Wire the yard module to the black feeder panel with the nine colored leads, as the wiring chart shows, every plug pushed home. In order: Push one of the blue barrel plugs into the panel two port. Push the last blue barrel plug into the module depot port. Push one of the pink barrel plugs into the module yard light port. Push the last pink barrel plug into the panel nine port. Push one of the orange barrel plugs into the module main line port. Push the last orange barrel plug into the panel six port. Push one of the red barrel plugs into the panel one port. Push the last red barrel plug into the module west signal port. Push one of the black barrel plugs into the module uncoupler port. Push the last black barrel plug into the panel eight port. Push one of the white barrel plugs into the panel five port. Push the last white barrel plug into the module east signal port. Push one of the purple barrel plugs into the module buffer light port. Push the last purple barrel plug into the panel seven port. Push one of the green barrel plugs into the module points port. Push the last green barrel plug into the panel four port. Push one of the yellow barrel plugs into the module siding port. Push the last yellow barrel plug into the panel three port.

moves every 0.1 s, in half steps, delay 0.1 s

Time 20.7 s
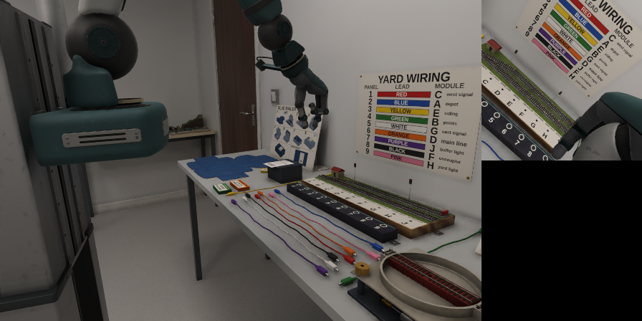C513 R544525438497600500593502537005t515532624i516561625m506544574e472401404

R498556372498530499500
R490556371498530499500
R481554373498532499500
R474554373498532499500
R470554373497534501500
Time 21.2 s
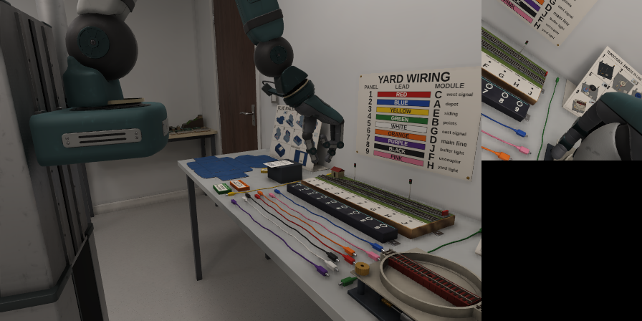C513 R542539407497600501599502511006t515532624i516561625m506544574e482404396

R470554373497534501500
R468554373497536501500
R468554373498536499500
R466554374498536499500
R466552379497536501500
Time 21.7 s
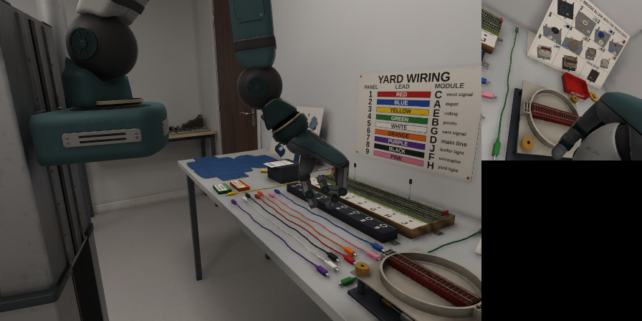C513 R534553377497600501598503480006t515532624i516561625m506544574e493412381

R471546391499532502500
R477536413498526499500
R483524440498516499500
R491512468
hold
